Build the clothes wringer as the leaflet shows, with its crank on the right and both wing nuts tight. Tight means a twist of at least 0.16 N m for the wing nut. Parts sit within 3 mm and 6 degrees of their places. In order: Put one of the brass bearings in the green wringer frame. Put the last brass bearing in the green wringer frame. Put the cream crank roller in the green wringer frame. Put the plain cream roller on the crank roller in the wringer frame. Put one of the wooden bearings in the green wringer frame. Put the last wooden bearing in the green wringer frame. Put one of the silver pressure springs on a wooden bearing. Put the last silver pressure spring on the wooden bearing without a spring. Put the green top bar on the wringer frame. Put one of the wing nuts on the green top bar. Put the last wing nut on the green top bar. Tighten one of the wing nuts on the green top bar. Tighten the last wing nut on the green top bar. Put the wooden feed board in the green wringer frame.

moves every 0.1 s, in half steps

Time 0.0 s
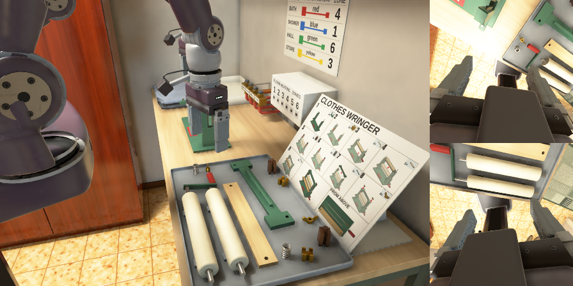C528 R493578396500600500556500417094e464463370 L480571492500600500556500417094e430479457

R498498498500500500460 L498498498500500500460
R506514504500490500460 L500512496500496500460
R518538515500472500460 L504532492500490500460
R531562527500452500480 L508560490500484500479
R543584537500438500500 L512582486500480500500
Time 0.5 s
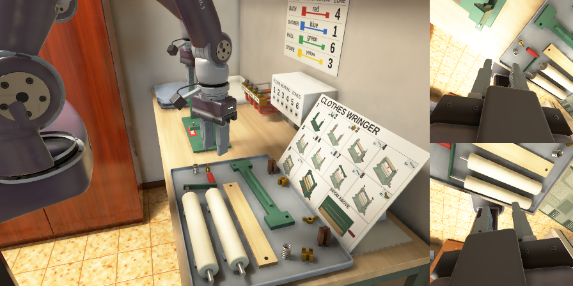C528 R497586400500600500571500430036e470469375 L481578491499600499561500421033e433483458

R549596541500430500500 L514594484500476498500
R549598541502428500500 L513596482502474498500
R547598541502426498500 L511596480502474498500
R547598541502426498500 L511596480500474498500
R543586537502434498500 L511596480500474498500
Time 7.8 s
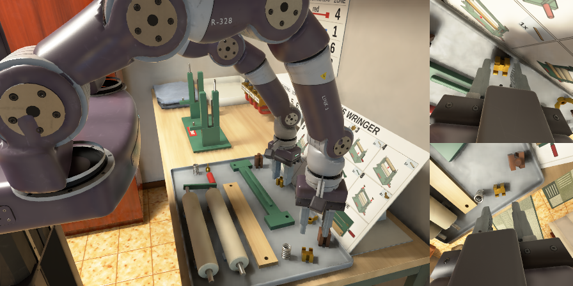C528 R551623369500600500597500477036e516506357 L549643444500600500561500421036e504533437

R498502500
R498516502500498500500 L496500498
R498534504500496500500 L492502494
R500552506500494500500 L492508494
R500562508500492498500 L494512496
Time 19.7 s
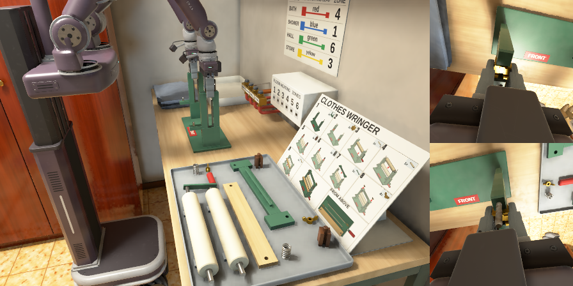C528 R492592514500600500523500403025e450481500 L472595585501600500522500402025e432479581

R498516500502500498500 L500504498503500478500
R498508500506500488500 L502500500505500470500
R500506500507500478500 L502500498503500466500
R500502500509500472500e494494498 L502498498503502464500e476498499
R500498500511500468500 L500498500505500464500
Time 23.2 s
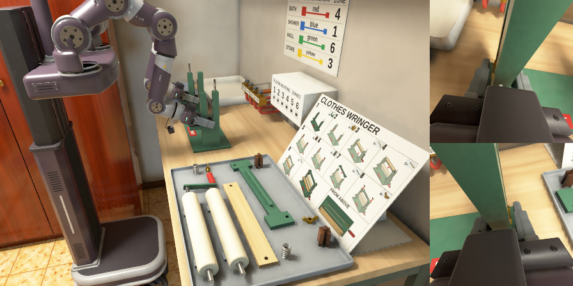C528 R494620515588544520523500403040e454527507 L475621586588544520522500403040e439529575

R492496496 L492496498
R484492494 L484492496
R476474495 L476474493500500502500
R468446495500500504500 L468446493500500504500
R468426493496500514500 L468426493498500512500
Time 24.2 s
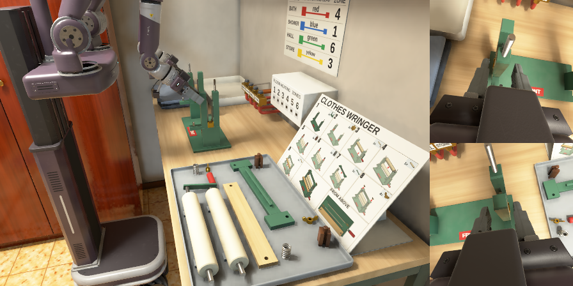C528 R484593512569571517523501403040e444486503 L465594583569571515522500402040e429487575

R496444500495496538500 L494442498487502538500
R496450500495496538500 L494448500487502536500
R496454498495498538500 L494452500489502536500
R496456498493498538500 L496454500491502538500
R498460496491500536500 L498458496489502536500
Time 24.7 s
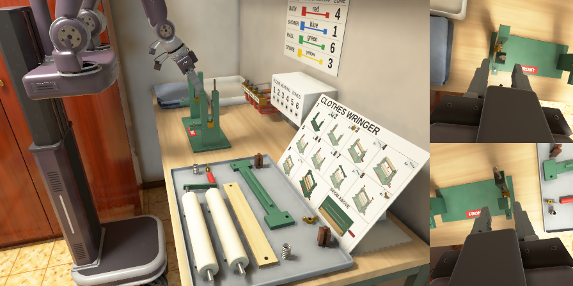C528 R483581512541590514524504403040e433467495 L464581583542591506520497402040e414466577

R498468496491500530500e488486494 L498464500493500530500e490472502
R498474498491500526500 L496470506499498528500
R496474500491502528500 L494476502499498530500
R496474498489502532500 L494474500497498534500
R496474498489500534500 L496472498495500534500
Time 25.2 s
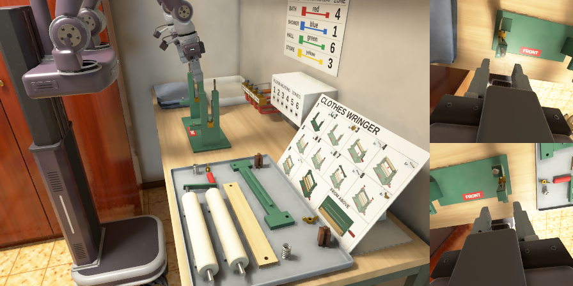C528 R482574512514599505523502403040e431464494 L463574583514599503522499402040e412461577

R496478498489500532520 L496476498495500534540
R496488484491494524500 L480480503497512524540
R497504462496486510500 L460482511498530512540
R494518434500474502500 L432478518500548504525
R494524412500464500500 L413472522500564500500
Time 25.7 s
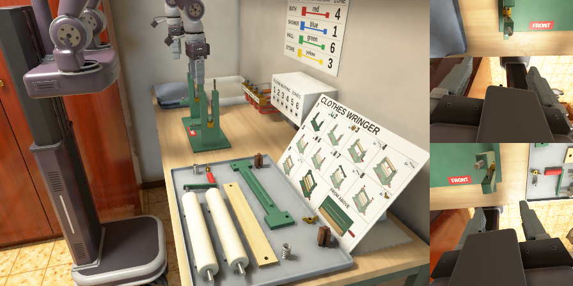C528 R482575502500600501536501407060e436465492 L453568586500600500495500400094e409459579

R495528400500460500500 L413474522500566500500
R497530396500460500500 L428480518502556500500
R499532396498458500500 L456488513502536502500
R499532396498458498500 L482494506
R499532396498458498500
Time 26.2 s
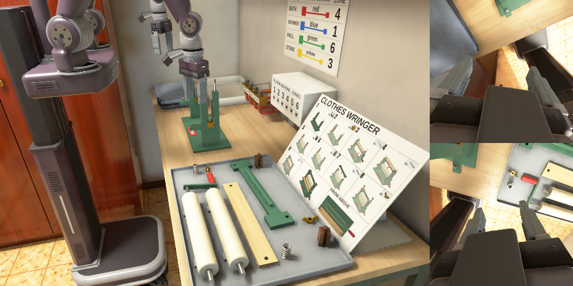C528 R482583474500600501569501427060e441469478 L440565590500600500461500408094e397453579

R497530396498458498500 L498500498500500500500
R497530394498458498500
R495530394498458500500 L496498500
R495530396498458500500
R497530396498458498500
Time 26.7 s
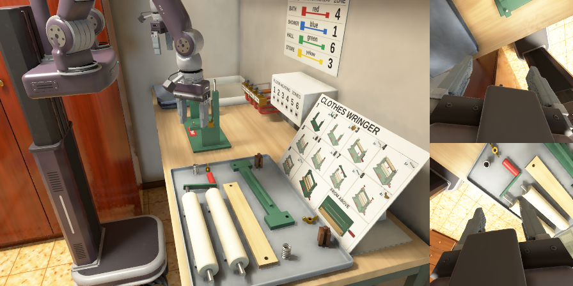C528 R481592446499600502591501459060e445476461 L440565590500600500461500408094e397453579

R497530396498458498500
R497530396498460498500
R497530396498460498500
R497530396498458498500
R497530396498458498500
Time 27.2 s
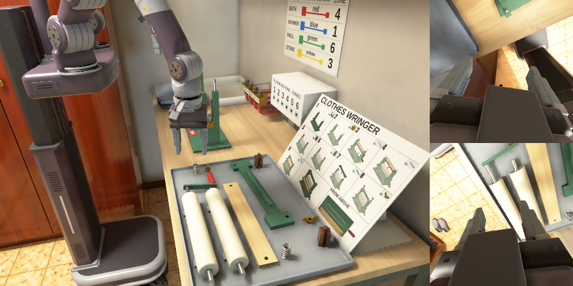C528 R481601418500600502600501497060e446487443 L440565589500600500461500408094e397453579

R499530398498458500500
R499526408496464500500
R498520428496472498500
R497512456498482498500
R497502482498492498500
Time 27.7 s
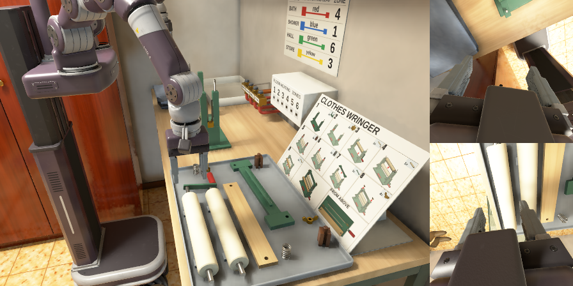C528 R481606400499600502598501522060e445499432 L440565589500600500461500408094e397453579

hold
hold
hold
R500498500
L496498500
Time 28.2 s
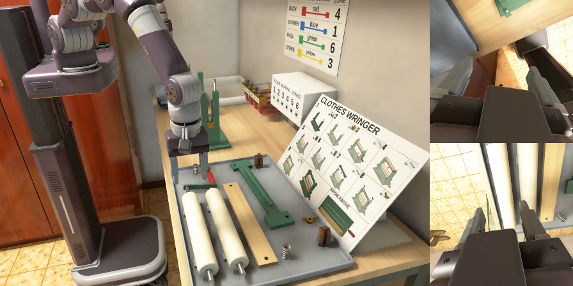C528 R481606399500600501597500523060e445500431 L440565589500600500461500408094e397453579

L494498502
hold
hold
hold
hold
R500518502
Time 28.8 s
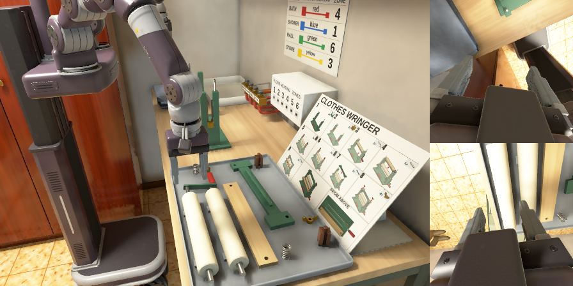C528 R481606399500600501597500523060e445499431 L440565589500600500461500408094e396453579

R502542502
R502564502
R504578502498500498500
R504582502
R502576502
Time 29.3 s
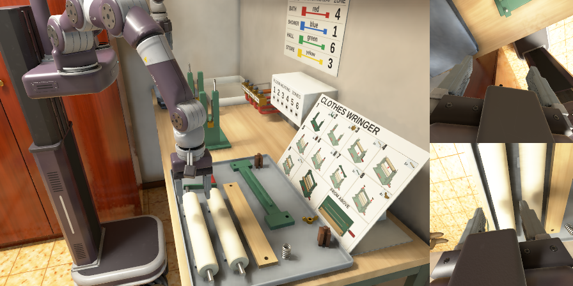C528 R483622399499600501597500523060e448514429 L440565589500600500461500408094e396453579

R500568502
R498560502
R498552500
R498544500
R498532502
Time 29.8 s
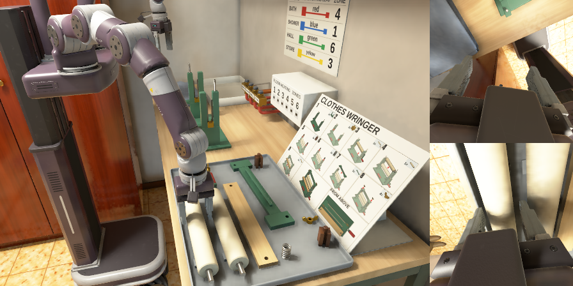C528 R483641399500600500597500523060e449530428 L440565589500600500461500408094e396453579

R498518502
R498506500
hold
hold
R498498502500500500460
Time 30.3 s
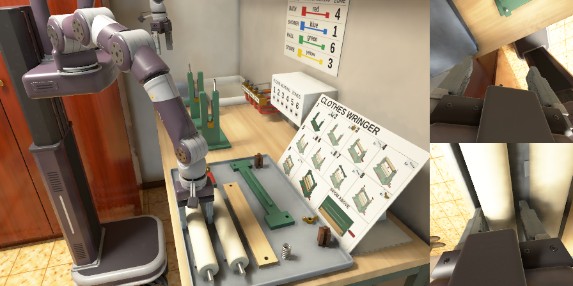C528 R483643399500600500597500523060e449532428 L440565589500600500461500408094e396453579

R498498502500500500460
R498496502500500500460
R500496500500500498490
R500494500500500498490
R500478500498500498490
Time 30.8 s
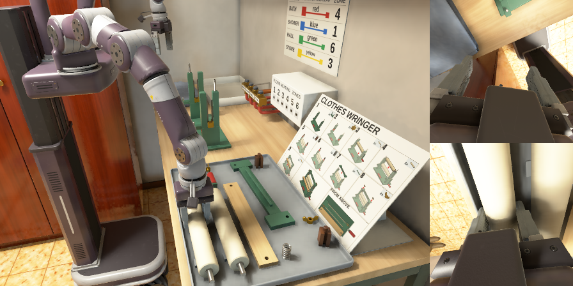C528 R483643399500600500597500523047e449532428 L440565589500600500461500408094e397453579

R500458500
R500434500
R496418502500500500500
R498424502
R498444502
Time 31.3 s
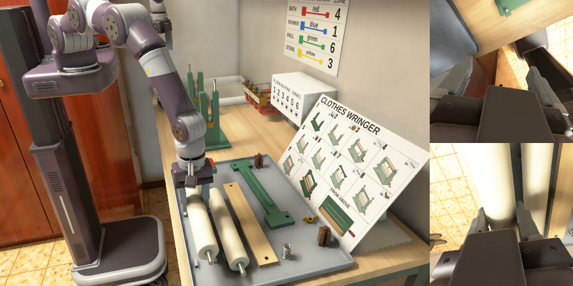C528 R483629399500600500597500523048e449518429 L440565589500600500461500408094e396453579

R498468500
hold
hold
R498492502
R498488504498502500500
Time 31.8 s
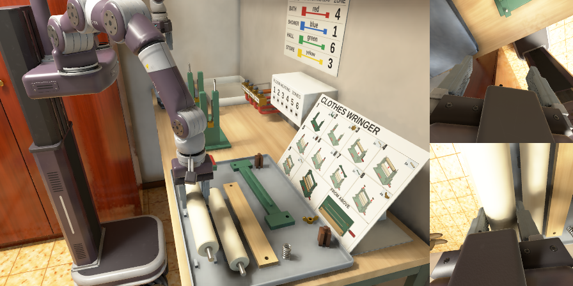C528 R483626399500600500597500523047e448516429 L440565589500600500461500408094e396453579

R496474514498512500500
R495458526498522498500
R493440538500532498500
R493428548500542500500
R494422554500546500500
